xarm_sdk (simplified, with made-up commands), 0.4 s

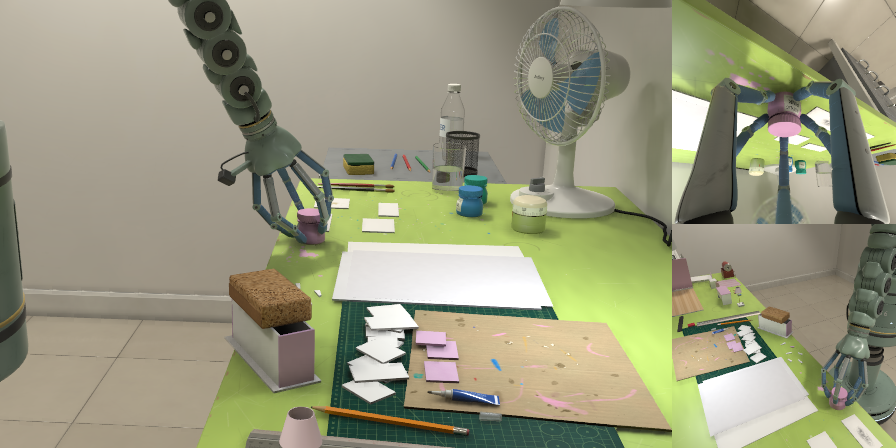R 612 -134 28, 44 -10 -89, 83 41 37, 51, tips 0 -32 192, 31 -10 191, 18 24 192, -19 27 191, -27 -9 192. Camera -274 -1178 455, 64 71 -29, 74 -67 2
arm.set_servo_cartesian([612.0, -134.0, 28.4, 157.5, 15.4, 109.9])
arm.set_gripper_position(237)
arm.move_thumb(0.0, -31.6, 191.8)
arm.move_index(30.9, -10.0, 190.8)
arm.move_middle(17.8, 24.5, 192.0)
arm.move_ring(-19.4, 26.7, 191.1)
arm.move_little(-27.2, -8.8, 192.0)

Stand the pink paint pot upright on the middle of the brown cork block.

arm.set_servo_cartesian([611.1, -134.8, 38.9, 157.5, 15.4, 109.9])
arm.set_gripper_position(144)
arm.move_thumb(0.0, -15.1, 187.2)
arm.move_index(9.6, -3.6, 185.0)
arm.move_middle(3.4, 4.8, 184.6)
arm.move_ring(-6.5, 8.4, 185.2)
arm.move_little(-6.8, -2.7, 184.2)
